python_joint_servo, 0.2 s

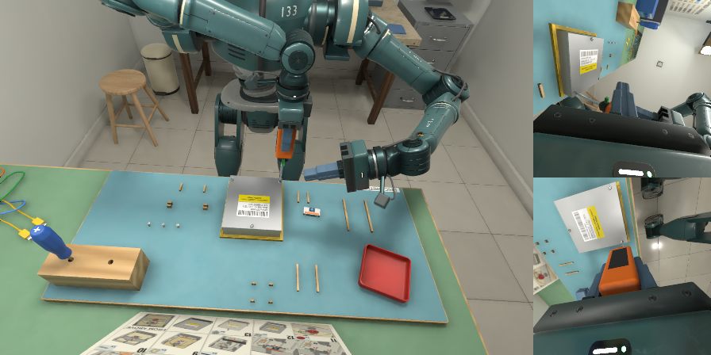R joints 119 1 -107 101 -64 71 2, 339 70 226, 2 -1 -100, -100 1 -2, 42. L joints 49 59 -55 104 -45 56 -163, 437 124 214, 1 -94 -33, -1 -33 94, 0. Torso joints 405. Base. Camera 827 26 662, -64 1 -77, -4 100 4
right.servo_j([2.075, 0.014, -1.863, 1.764, -1.116, 1.237, 0.031])
right.gripper.move(0.042)
left.servo_j([0.848, 1.035, -0.956, 1.807, -0.792, 0.976, -2.849])
left.gripper.move(0.000)
torso.move(0.405)
base.move(0.000, 0.000, 0.000)

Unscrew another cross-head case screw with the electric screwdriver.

right.servo_j([2.064, 0.013, -1.873, 1.766, -1.123, 1.225, 0.030])
right.gripper.move(0.032)
left.servo_j([0.849, 1.034, -0.956, 1.803, -0.791, 0.978, -2.849])
